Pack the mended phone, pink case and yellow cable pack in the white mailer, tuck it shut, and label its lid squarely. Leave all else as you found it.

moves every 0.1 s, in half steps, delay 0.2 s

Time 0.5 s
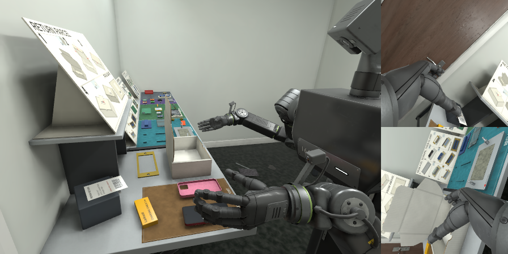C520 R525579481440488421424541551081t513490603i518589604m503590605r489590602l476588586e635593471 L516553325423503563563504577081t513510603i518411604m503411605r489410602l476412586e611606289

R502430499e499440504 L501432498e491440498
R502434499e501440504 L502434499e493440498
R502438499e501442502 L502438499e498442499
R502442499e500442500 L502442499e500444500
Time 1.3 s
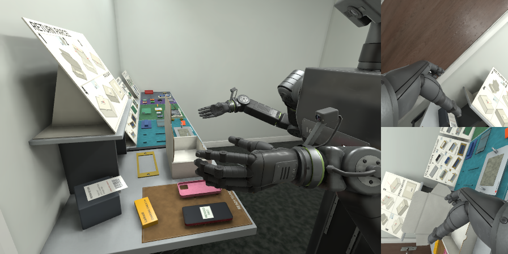C520 R525560481440488421424541551081t513490603i518589604m503590605r489590602l476588586e635575471 L516534325423503563563504577081t513510603i518411604m503411605r489410602l476412586e609588289

R501442498e500444500 L501442498e500442500
R502444499e499444498 L501444498e502444499
R502444499e500444500 L502444499e502444499
R502444499e500444500 L502444499e502444499
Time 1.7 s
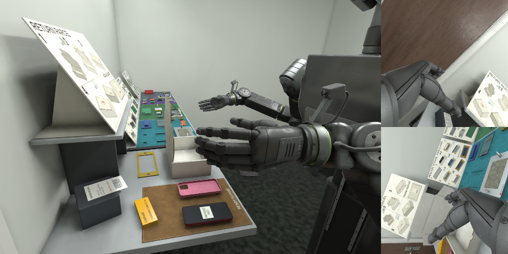C520 R525551480440488421424541551081t513490603i518589604m503590605r489590602l476588586e635566471 L516525325423503563563504577081t513510603i518411604m503411605r489410602l476412586e609579289

R502444499e500444500 L504444499e502444499
R502442499e500444500 L504442499e500444500
R502442499e500444500 L502442499e500444500
R502440499e500444500 L502442499e500444500
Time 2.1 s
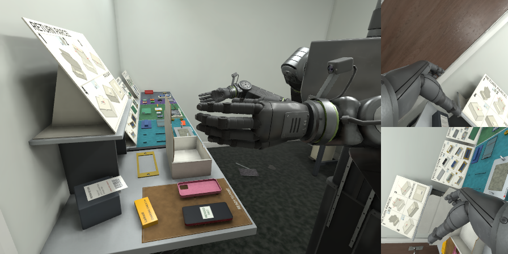C520 R525542481440488421424541551081t513490603i518589604m503590605r489590602l476588586e635557471 L516516325423503563563504577081t513510603i518411604m503411605r489410602l476412586e609570288

R502442499e500444500 L502444499e502444501
R502444499e499444498 L501446498e504444501
R501450498e501446496 L501450498e509446502
R501460498e500454494 L501460498e511452503
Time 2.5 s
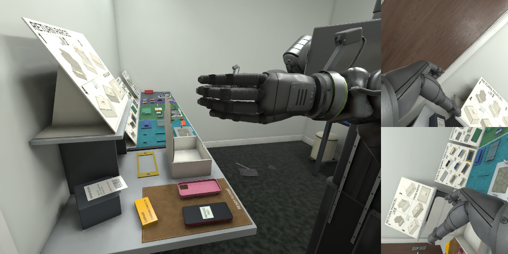C520 R525533481440488421424541551081t513490603i518589604m503590605r489590602l476588586e635548471 L516507325423503563563504577081t513510603i518411604m503411605r489410602l476412586e610561289

R501472498e501468496 L504472499e509466502
hold
R502492499
hold
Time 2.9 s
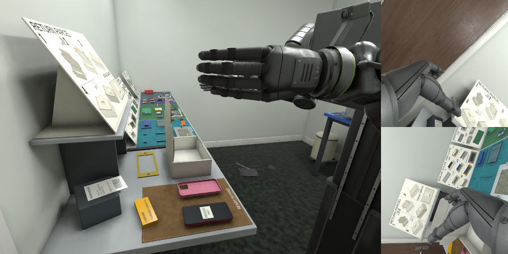C520 R525527480440488421424541551081t513490603i518589604m503590605r489590602l476588586e634542471 L516502325423503563563504577081t513510603i518411604m503411605r489410602l476412586e611555289

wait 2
Lm500503500
Li498500500m500520498r500513501l500504502
Li496500500m501543483r500537494l502524506
Li496500500m502546463r502552471l505549493
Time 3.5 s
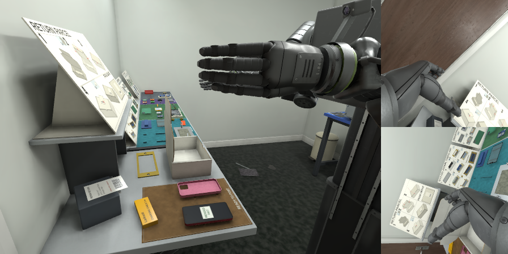C520 R525527481440488421424541551081t513490603i518589604m503590605r489590602l476588586e634542471 L516501325423503563563504577081t513510603i518411604m503413605r489410602l476412586e611555289

Li497500500m501529463r502540456l506549469
Lm501510478r502519465l504528462
Lr501503484l501506472
Lm500501496l500500491
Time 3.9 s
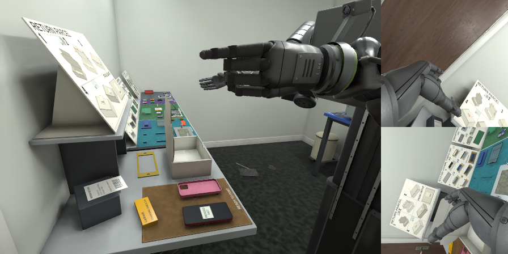C520 R525526481440488421424541551081t513490603i518589604m503590605r489590602l476588586e634542471 L516501325423503563563504577061t513510603i513411604m505462569r491466567l482467569e611555289

Lr500500496l500500496
Rm500497500 Lr500500496
Ri498500500m500480498r500487501l500496502
Ri496500500m501457483r500463494l502476506
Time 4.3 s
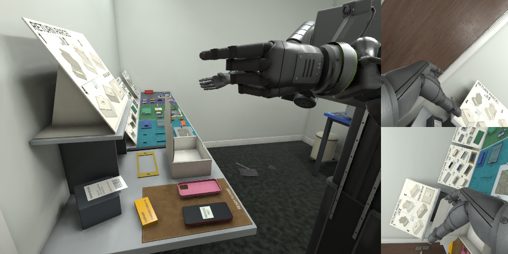C520 R525526481440488421424541551081t513490603i518589604m503590605r489590602l476588586e634542471 L516501325423503563563504577061t513511603i513411604m505463563r492467558l482468552e611555289

Ri496500500m502453463r502448471l505451493
Ri497500500m501471463r502460456l506451469
Rm501490478r502483464l504472462
Rm500498493r501497484l501494472
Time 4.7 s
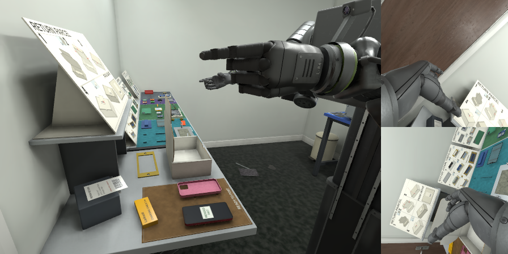C520 R525526481440488421424541551063t513490603i514589604m504541579r490542585l479548587e634542471 L516501325423503563563504577061t513511603i513411604m505463563r492467556l482468551e611555289

Rm500499496l500500491
Rr500500496l500500496 L501500498
R499508490504498499500 L498504486499496498500
R495522476510494497500r500500498l500500498 L496512470499488496500
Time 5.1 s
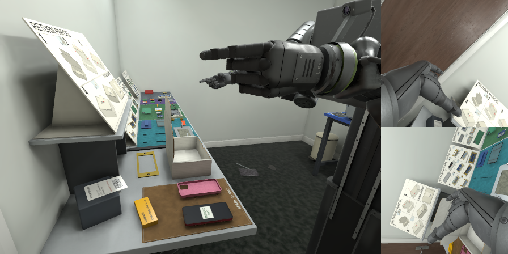C520 R525526481440488421424541551061t513489603i513589604m505537564r492534559l482532553e634542471 L516501325423503563563504577061t513511603i513411604m505463563r492467556l482468551e611555289

R489544453517488495500r500500499 L490526444498478494500
R483566434525480493500 L488542420497468490500
R482584414533474493500l500501500 L488562398496460485500e533508505
R481594397540470493500 L491580382496454478500e538508504
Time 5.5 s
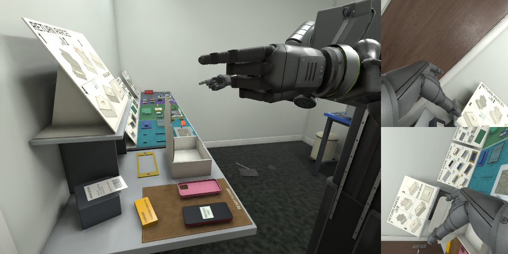C520 R524531476443494418423539550061t513489603i513589604m505537563r492534556l482532550e634543470 L515504319418505558558504582061t513511603i513411604m505463563r492467556l482468551e613555289

R485594390542466494500 L501592373494452473500
R489590387543464496500 L511602372496452470500
R493584388541464499500 L524610379495454466500
R496576391539464499500 L534616386496456466500e552506506
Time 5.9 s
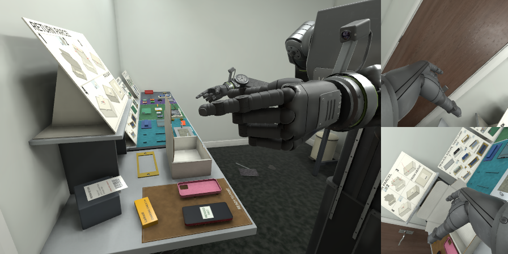C520 R521546460458513410416532544061t513489603i513589604m505537563r492534556l482533550e631544470 L513516300408516537537500593061t513511603i513411604m505463563r492467556l482468551e620557290

R502568396538464502500 L547620393496458464500e555502503
R505562399537464504500 L556622399497460461500
R506558403535464505500 L565624407499462459500
R506552405535464507500 L573624415498464457500e554498507
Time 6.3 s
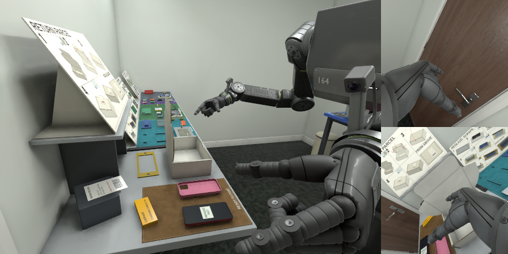C520 R521559443476533409408523533061t513489603i513589604m505537563r492534556l482533550e627546471 L518535282407534515515498599061t513511603i513411604m505463563r492467556l482468551e629557291

R509546408533464507500 L582624423500466456500e555496505
R510542410532464510500 L590624431500468456500e557494504
R511536414530464510500 L599622439502470456500e558494506
R512534418530464512500 L605620445504472455500e557492509
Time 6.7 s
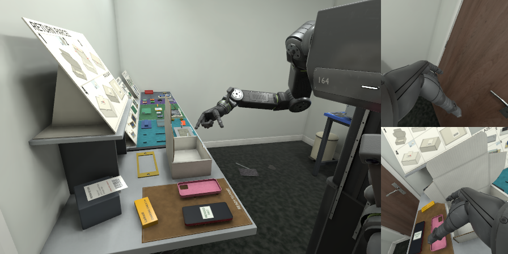C520 R522569427492549413403515517061t513489603i513589604m505537563r492534556l482533550e622547472 L530556268416554498495497600061t513511603i513411604m505463563r492467556l482468551e638557292

R513530421530466512500 L612616454504474455500e555494518
R514526425529466513500 L618612460503474453500e550508550
R514522432527468513500 L617604471504478455500e538522583
R514518438522470512500 L610594479505480459500e527530603
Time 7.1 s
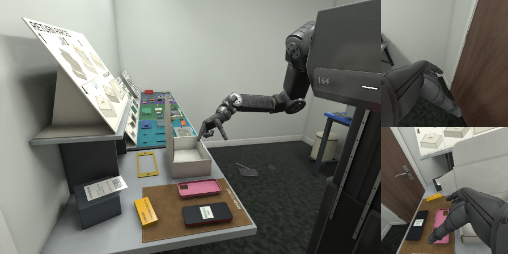C520 R524575414504563422400507500061t513489603i513589604m505537563r492534556l482533550e616550472 L546575259432572488480498598061t513511603i513411604m505463563r492467556l482468551e647556295

R511514451518476512500 L594578488505484465500e515528598
R508510462515482508500 L574560491505486474500e505522582
R506506477 L549538497503490482500e499514556
R503502489505494503500 Le497508532
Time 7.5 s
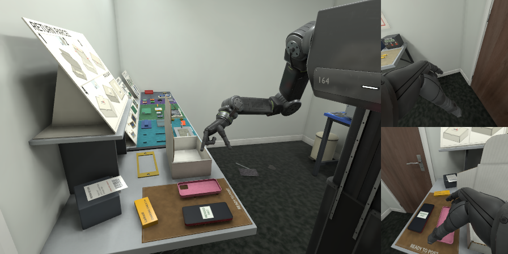C520 R527578405511572432401501485061t513489603i513589604m505537563r492534556l482533550e612552471 L564590255450585484470501595061t513511603i513411604m505463563r492467556l482468551e650560309

R503500495 L512508499
hold
hold
hold
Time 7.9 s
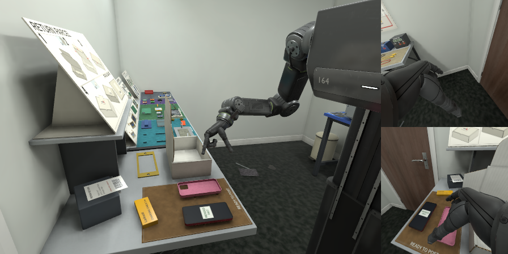C520 R527579403512574434402500481061t513489603i513589604m505537563r492534556l482533550e611552471 L568594255456588483467501594061t513511603i513411604m505463563r492467556l482468551e650561313

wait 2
B500497499
B501490498
B503481497
B504472495
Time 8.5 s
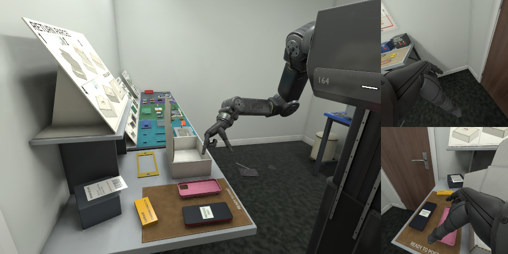C520 R527579403512575435402500482061t513489603i513589604m505537563r492534556l482533550e610552472 L568594255456588483467501594061t513511603i513411604m505463563r492467556l482468551e649561315

B504464493
B505457492
L501498504 B505451491
B506445489
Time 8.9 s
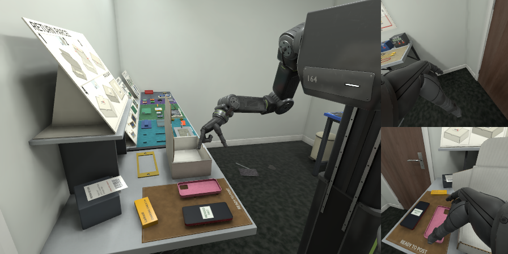C520 R522579418511575434401500483061t513489603i513589604m505537563r492534556l482533550e606552487 L560594269456588484469501595061t513511603i513411604m505463563r492467556l482468551e642561328

B507441488
B507437488
B507435488
B507434488
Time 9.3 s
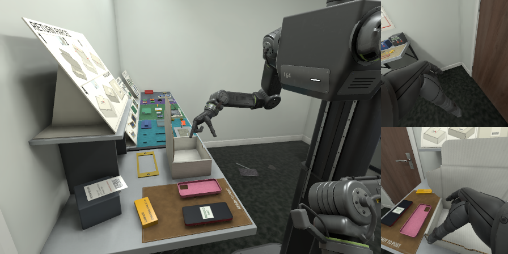C520 R514579444509574434401500487061t513489603i513589604m505537563r492534556l482533550e601552511 L548594294455588486472501596061t513511603i513411604m505463563r492467556l482468551e631561352

B507434488
B507435488
B507437488
B507441489
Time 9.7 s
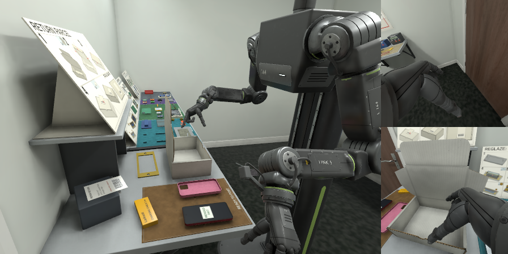C520 R506579476507574433400500490061t513489603i513589604m505537563r492534556l482533550e595552539 L534594324455588487475502597061t513511603i513411604m505463563r492467556l482468551e619561379

B506446490
B505452491
B505458492
B504465493
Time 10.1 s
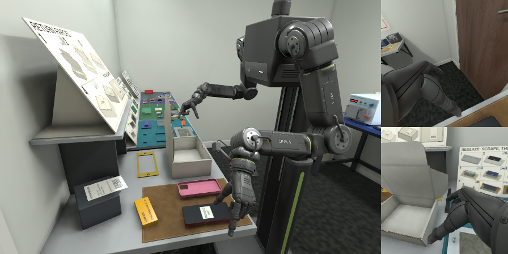C520 R500579503505574433400500493061t513489603i513589604m505537563r492534556l482533550e591552562 L523593351454588488478502598061t513511603i513411604m505463563r492467556l482468551e610561401

B503473495
B502482496
B502490498
hold
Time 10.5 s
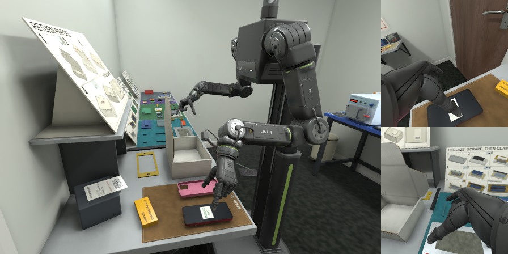C520 R497579519503574433400500495061t513489603i513589604m505537563r492534556l482533550e589552574 L517593366454588489480502598061t513511603i513411604m505463563r492467556l482468551e606561413

hold
hold
hold
hold
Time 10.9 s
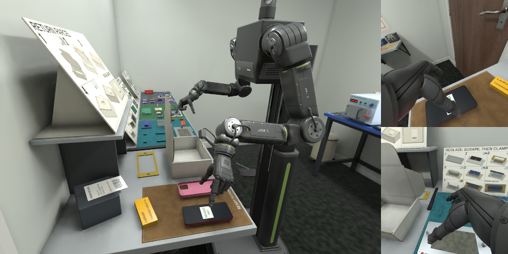C520 R496579520503574433400500495061t513489603i513589604m505537563r492534556l482533550e589552575 L516594367454588490480501598061t513511603i513411604m505463563r492467556l482468551e605561414

E502500
E518502
E547506
E581509
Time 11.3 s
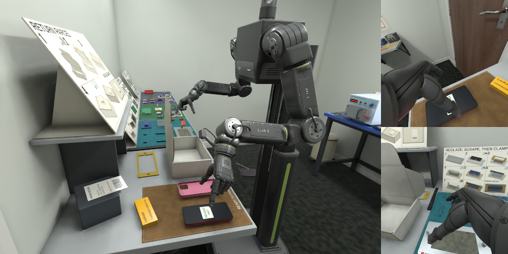C520 R496579520503574433400500495061t513489603i513589604m505537563r492534556l482533550e589552575 L516594368454588489481502598061t513511603i513411604m505463563r492467556l482468551e605561414

E608512
E618513
E611513
E585510
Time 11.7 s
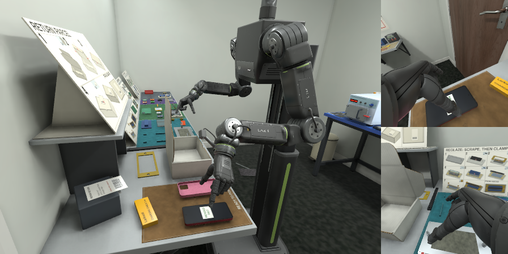C520 R496579520503574433400500495061t513489603i513589604m505537563r492534556l482533550e589552575 L516594367454588490481501598061t513511603i513411604m505463563r492467556l482468551e605561414

E550506
hold
hold
hold
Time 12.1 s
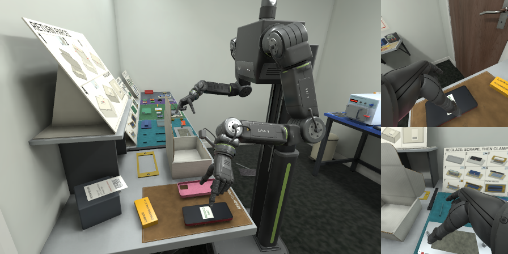C520 R496579520503574433400500495061t513489603i513589604m505537563r492534556l482533550e589552575 L516594367454588490481501598061t513511603i513411604m505463563r492467556l482468551e605561414

hold
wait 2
L503512503
L506526506
L511546512
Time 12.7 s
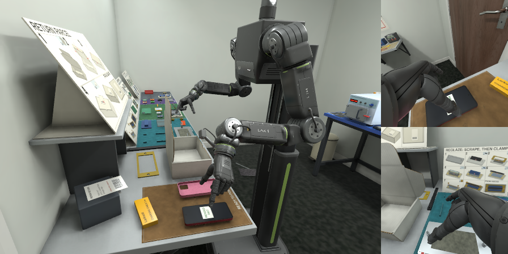C520 R496579520503574433400500495061t513489603i513589604m505537563r492534556l482533550e589552575 L516594367454588490481501598061t513511603i513411604m505463563r492467556l482468551e606561414

L515558513500502500500
L514558515e513498512
L513548512e513496498
L508532509e509496490
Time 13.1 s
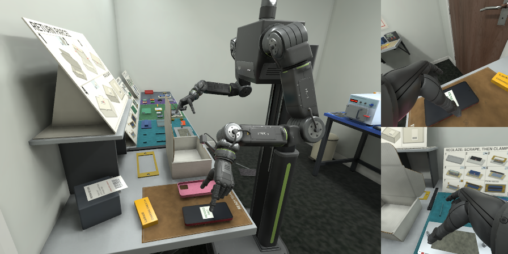C520 R496579520503574433400500495061t513489603i513589604m505537563r492534556l482533550e589552575 L518601369454588490481502598061t513511603i513411604m505463563r492467556l482468551e607561417

hold
hold
L502502501
hold
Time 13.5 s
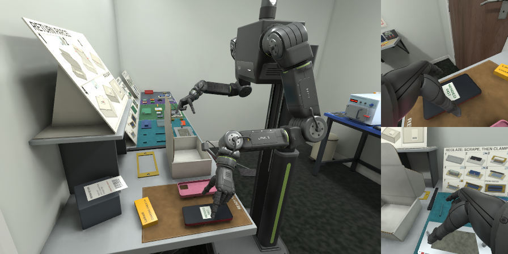C520 R497579520503574433400500495061t513489603i513589604m505537563r492534556l482533550e589552575 L519606370454588490481502598061t513511603i513411604m505463563r492467556l482468551e608561415

hold
L502516501
L500532500
L500542500
L500542500t500497501i500502501
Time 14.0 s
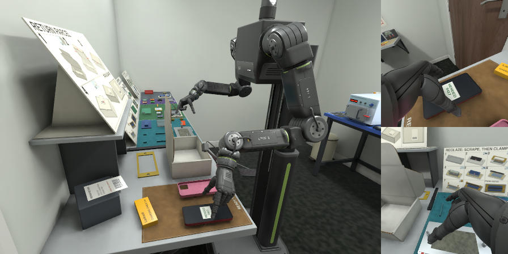C520 R497579520503574433400500495061t513489603i513589604m505537563r492534556l482533550e589552575 L519607370454588490481502598061t513511603i513411604m505463563r492467556l482468551e608561416

L502530501t500495501i500504501
hold
Lt500495501i500505501
Lt500494500i500499500
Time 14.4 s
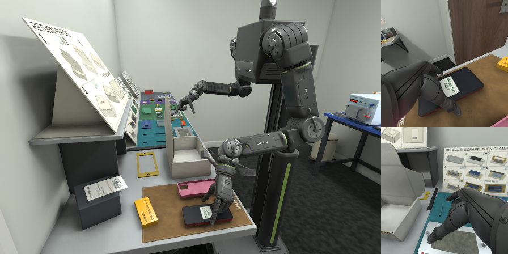C520 R496579520503574433400500495061t513489603i513589604m505537563r492534556l482533550e589552575 L519613370454588490481502598055t513507604i513415605m505463563r492467556l482468551e607561417

Li500497499
L500500500t500496500
Lt500495500
Lt500496500i500501500m500500499l500500499
Lt500492501i500506501m500500497r500500498l501500498
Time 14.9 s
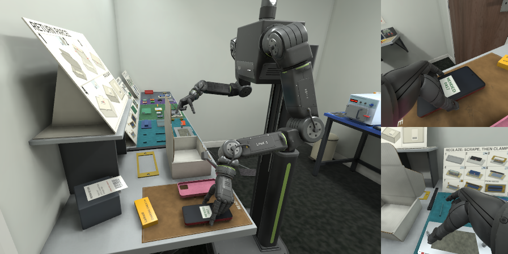C520 R496579520503574433400500495061t513489603i513589604m505537563r492534556l482533550e589552575 L519614371454588490481502598047t513500604i513417606m505463563r492467556l482468551e607562417

Lt500492501i500507502
Lt500490501m500500497r500500497l501499498
L500498500m500500497l501500498
L500488500i500506501r500500497
L501478498i500507501m500500497l500500498
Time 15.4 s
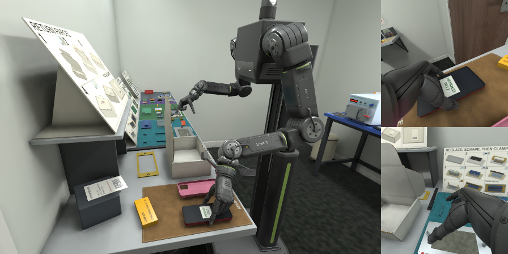C520 R497579520503574433400500495061t513489603i513589604m505537563r492534556l482533550e589552575 L519614371454588490481501598045t513499605i513419606m505463559r492467553l483467548e607562417

L502462499
L502454501m500500497r500500498l500500498e509494490
L502460501
hold
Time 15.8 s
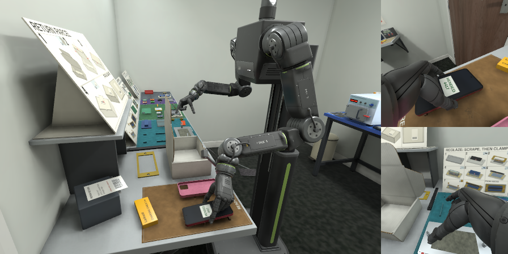C520 R496579520503574433400500495061t513489603i513589604m505537563r492534556l482533550e589552575 L519610370454588490481501598044t512498605i513419606m505463556r492467551l482467546e608561416

Lt502492500m500499498r500499498l500499499
hold
hold
hold
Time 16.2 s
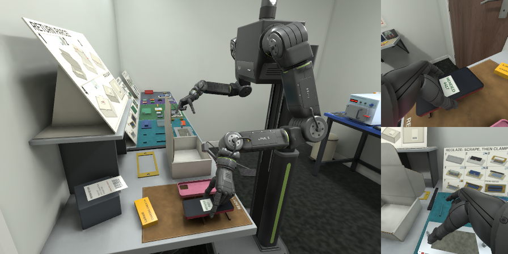C520 R496579520503574433400500495061t513489603i513589604m505537563r492534556l482533550e589552575 L519606370454588490481501598045t512498605i513419606m505463553r492466549l482467544e608561416

L504488507500510500500r499499499l500499499
L505476516500524500500
L510456528498542499500
L512442541500558500500e569450438
